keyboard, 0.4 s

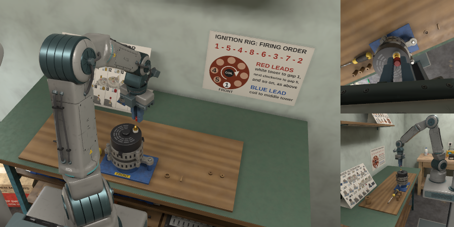R -76 838 911, 0 100 0, 80 0 -60, 14. Base. Camera 1087, 3 67 74, 100 -4 0

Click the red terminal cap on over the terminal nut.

> a4 f11 s6 q1 x14
